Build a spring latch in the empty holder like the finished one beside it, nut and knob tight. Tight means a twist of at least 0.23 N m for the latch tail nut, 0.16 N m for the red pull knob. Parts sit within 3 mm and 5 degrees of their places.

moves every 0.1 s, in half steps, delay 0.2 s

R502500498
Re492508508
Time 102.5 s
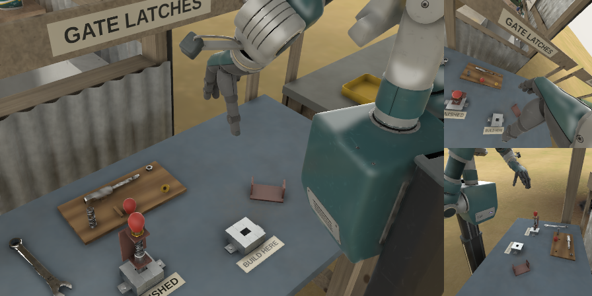C538 R507606411500600500464500593096t515488623i521606624m504606625r487607622l472604602e576546443

Re481520521
Re473528527
hold
Re490510508
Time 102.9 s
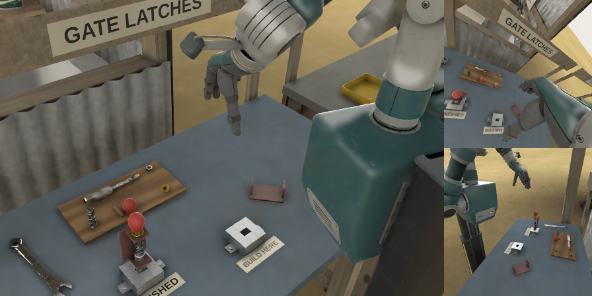C538 R507606411500600500464500593096t515488623i521606624m504606625r487607622l472604602e573549446

hold
hold
hold
hold
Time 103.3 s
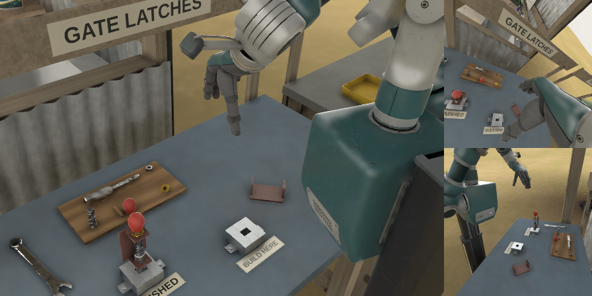C538 R507606410500600500464500593096t515488623i521606624m504606625r487607622l472604602e572551447

B499499505
B498498516
B497496531
B496495544
B494493554
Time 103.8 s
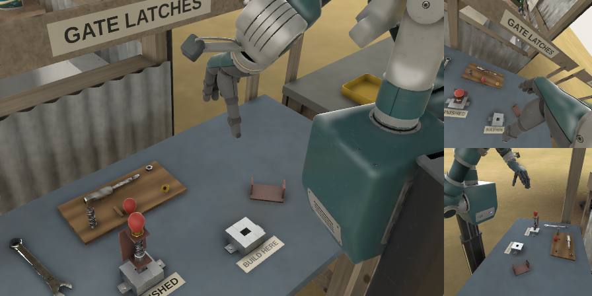C538 R507606407500600500460500591096t515488623i521606624m504606625r487607622l472604602e570551447

B493492563
B493491570
B493490575
B492490576
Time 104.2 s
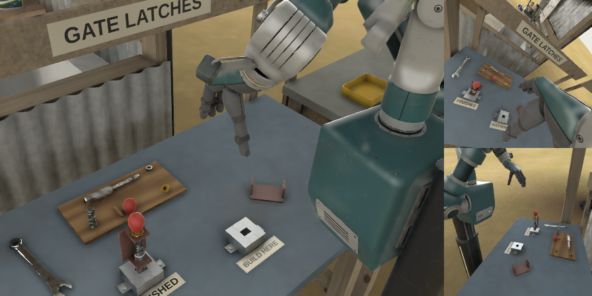C538 R508606392500600500444500583096t515488623i521606624m504606625r487607622l472604602e564551442

B492490575
B493490572
B494491566
B494493558
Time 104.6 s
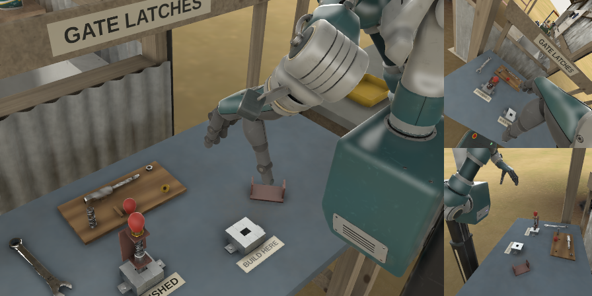C538 R514606374500600500427500568096t515488623i521606624m504606625r487607622l472604602e557551436

B495494547
B496495536
B498497522
B499499509
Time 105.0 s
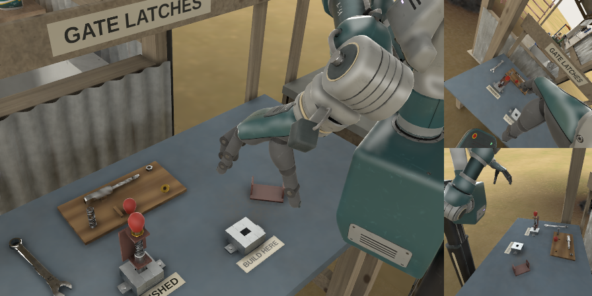C538 R520606363500600500417500556096t515488623i521606624m504606625r487607622l472604602e553551431

hold
hold
hold
hold
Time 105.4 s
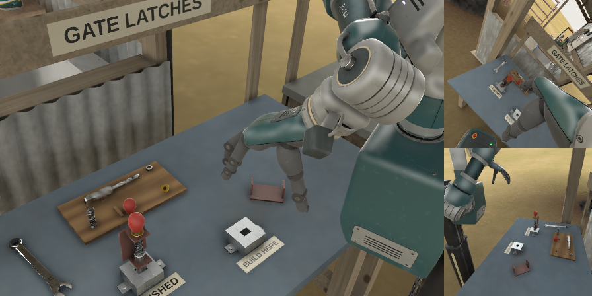C538 R521606362500600500416500555096t515488623i521606624m504606625r487607622l472604602e553551430

hold
Ri499500500m500493500r500499500
Ri497500500m500467494r500480501l501492504
Ri495500500m501444473r501448487l503463506
Ri495500500m502449457r502437457l507439486
Rm501472460r502458447l506446460
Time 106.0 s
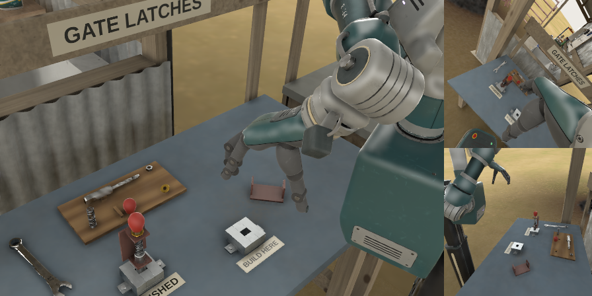C538 R521606362500600500416500555092t515488623i519606624m504584623r487594623l472599605e553551430

Rm501492478r502486460l505473455
Rm501498493r501499487l501496473
Rm500499495r500500498l500500491
Rr500500498
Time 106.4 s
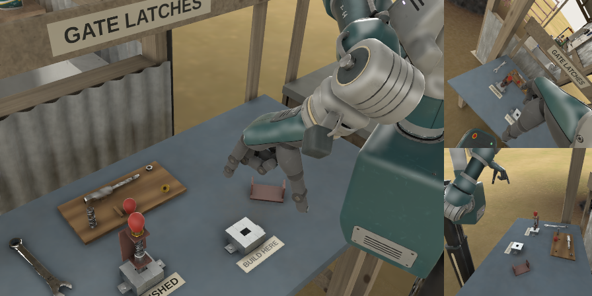C538 R521606362500600500416500555072t515488623i515605624m506544579r490540569l479538567e553551430

Rl500500498
hold
Rr500500498l500500498
R502500500t500502501i500494502r500500499l500500498
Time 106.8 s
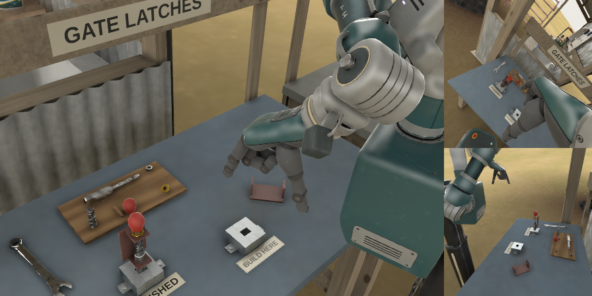C538 R521606362500600500416500555072t515488623i515605624m506543575r490540567l479539561e553551430

R492508510498500502500t500507502i500487502e506494510
R481520523496502502500t500512501i500484501e517488521
R474526535494504504500t500513501i500488500e525482527
R470530539494504504500t500510500i500491500e533480526
R468532542494502504500i500489500e537478522
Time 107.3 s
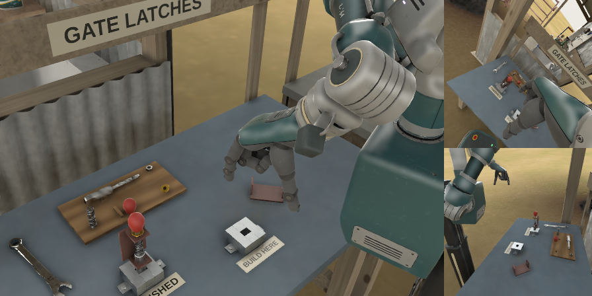C538 R518609365499600498417500556056t515495624i515590626m506543575r490540566l478539560e556548434

R466532544494502504500i500489500e527486525
R460536550492504506500t500501498i500489500e506500536
R453544556492506506500t500507499i500495500
R443552567490506508500t500510500i500496500e469536566
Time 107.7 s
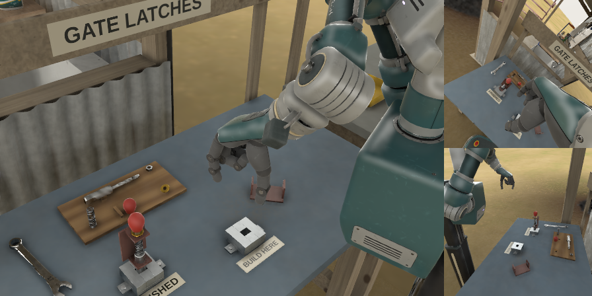C538 R510616375495600493418500557041t515504625i515578626m506543575r490540566l478539560e561546440

R436560577488506511500t500511500e446570593
R432566583488506511500t500511500e449580599
R432568585488506511500t500505500i500492499m500500499r500500499e470566584
R434566581488506511500t500499500i500499500r500500499e487554569
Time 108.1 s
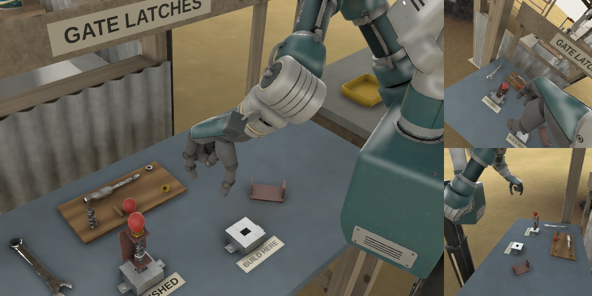C538 R497628390489598486421500561028t515515625i515573626m506543575r490540566l478539560e552558457

R434564579488508511500t500503500r499500500e491554562
R432566581488508511500t500503500m500501501r500500501e493558560
R430566581488508511500e495560558
R428566582488506511500e494564552
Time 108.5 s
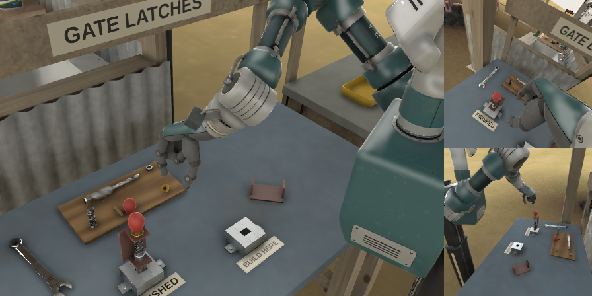C538 R482642408482596478424500565024t515519625i516572626m506543574r490540566l478539560e550570471

R430566581489506513500e496568548
R430568581491508512500e496570544
R430568581491508512500e494572536
R430568579489508513500e496576534
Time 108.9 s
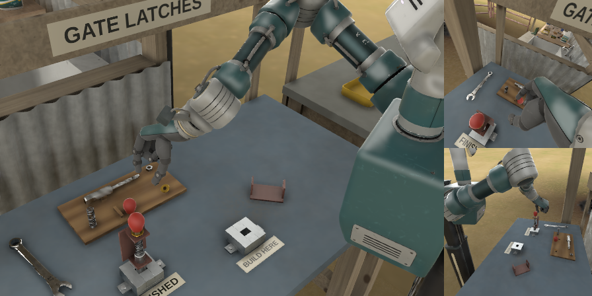C538 R467657426474592471427501568022t515521625i516572626m506544575r490540566l478539560e549585482

R432570579489506513500e495574526
R432568577491506512500
R435566573492508510500
R445556561492506510500
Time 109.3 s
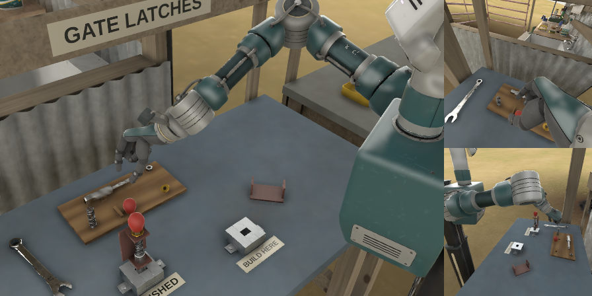C538 R452673443465587465430500571022t515521625i516572626m506544575r490540566l478539560e548600488

R456544546494504508500e490550498
R466536538494504508500e490538494
R469536531496504506500
R475540525498504504500
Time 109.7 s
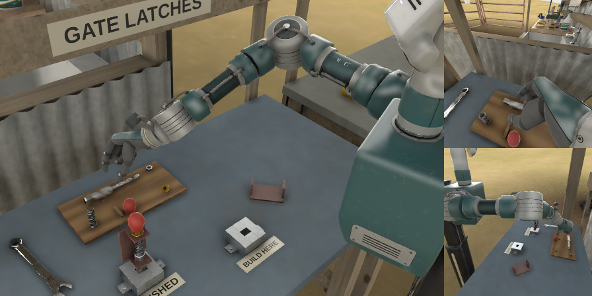C538 R441685456459583462432500573022t515521625i516572626m506544575r490540566l478539560e546611488

R483538517498502504500
R492526506
R498508502
hold
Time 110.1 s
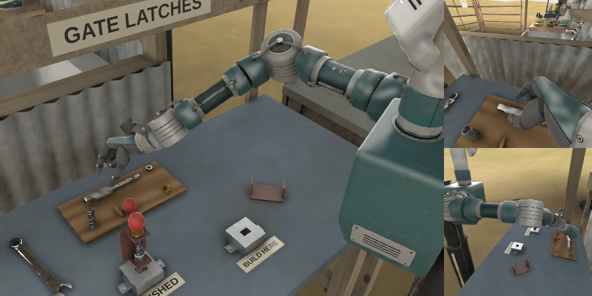C538 R437694461456581461433500574022t515521625i516572626m506544575r490540566l478539560e545619487

hold
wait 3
R502498494
hold
hold
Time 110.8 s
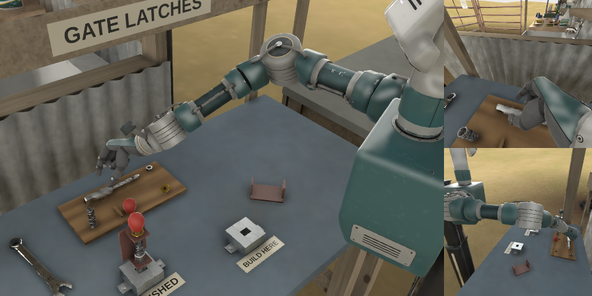C538 R437694461456581461433500575022t515521625i516572626m506544575r490540566l478539560e545619487

hold
R506514506
R511530512
R508540510500502500500
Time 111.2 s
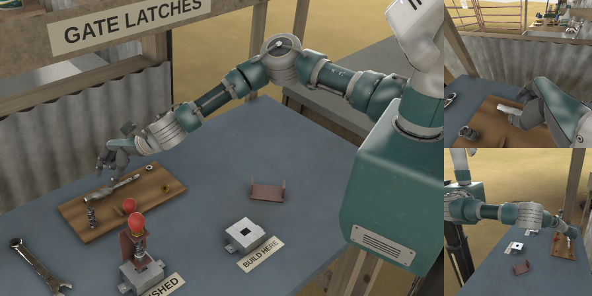C538 R437695461456581461433500575022t515521625i516572626m506544575r490540566l478539560e545620488

R504538502e494530492
R502536498e494524490
R500532496
R500518498
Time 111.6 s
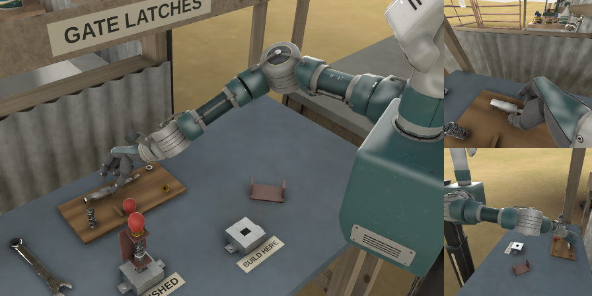C538 R438703463456581461434500575022t515521625i516572626m506544575r490540566l478539560e545626487

hold
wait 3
R502498498t499503500i500496500
Rt499505500i499494500
Rt499505500
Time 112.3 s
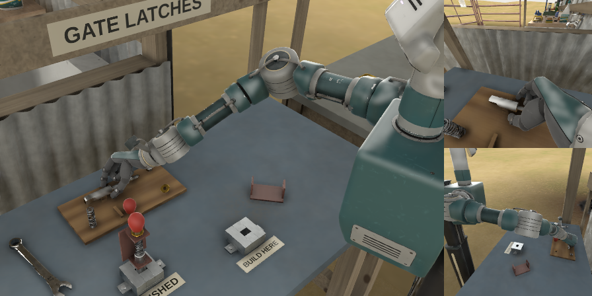C538 R438705463456581461434500575022t516521625i516572626m506544575r490540566l478539560e545628487

Rt499505500i499494500
Rt499505500i500493500
R502498496t500505500i501493500
Rt500503500i501493500
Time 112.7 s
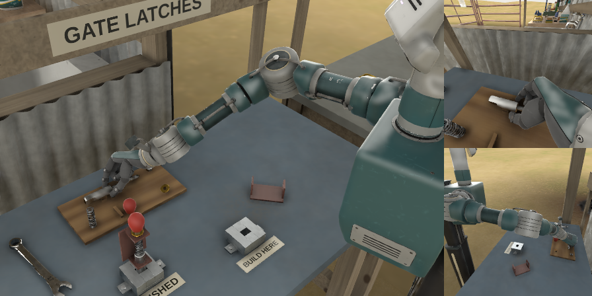C538 R438705463456581461434500575013t515527625i515566626m506544575r490540566l478539560e545628487

R500498498t500502499i501496499
Rt501512496i502486495m500500498r500500498l500501499
Rt502524492i504477490m500500497r500500497l501500497
Rt503531488i505472487l501501497
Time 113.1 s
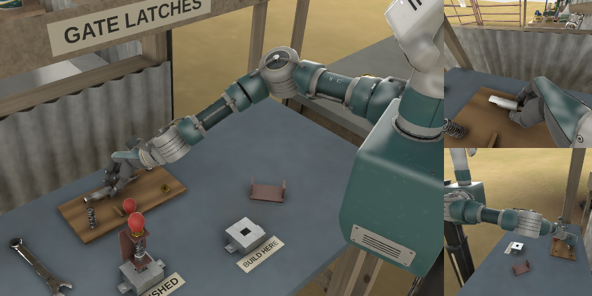C538 R438705463456581461434500575010t515528625i516561626m506544575r490540566l478539560e545628487

Rm500500497r500500497
Ri505472487m500500497r500500497l501500497
Rt504530488m500500497r500500497l500500498
Rm500500497r500500497l500500498
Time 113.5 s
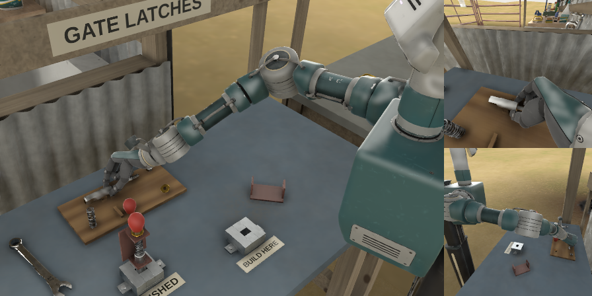C538 R438705463456581461434500575007t515530624i516560625m506544571r490540563l479540557e545628487

Rm500500497r500500497l500500498
R504484496500498500500
R506458496502496500500m500500497r500501497l500501498
R512440493504488498500e504440510
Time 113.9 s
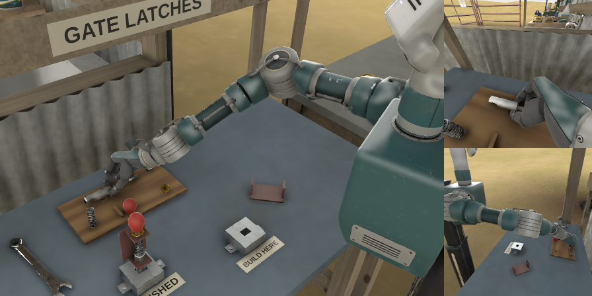C538 R438705463456581461434500575007t515530624i516560626m506545568r490540559l479540554e545627487

R522440489508478494500
R529448487512470493500m500500497r499501499l500501499
R533458484514466493500e514440509
R535466484514466493500e514456509
